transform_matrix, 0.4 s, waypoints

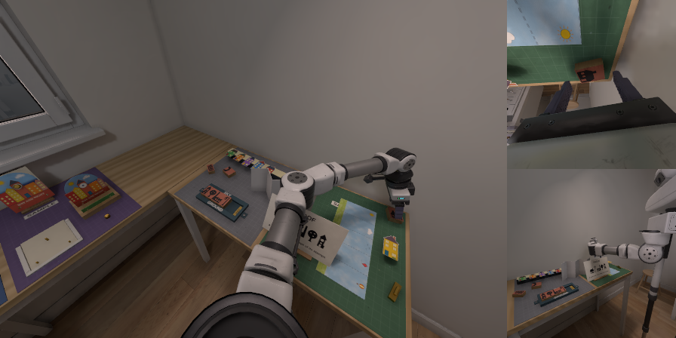R 590 -600 57, -18 -35 -92, 89 -46 0, 76. Base. Camera 254 -9 593, 75 -9 -65, -11 -99 0
matrix: 0.420 0.890 -0.176 0.590 0.817 -0.455 -0.353 -0.600 -0.395 0.004 -0.919 0.057; gripper: 0.076
base: 0.000 0.000 0.000

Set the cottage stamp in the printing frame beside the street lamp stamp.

matrix: 0.420 0.890 -0.176 0.583 0.819 -0.456 -0.349 -0.609 -0.391 0.002 -0.921 0.030
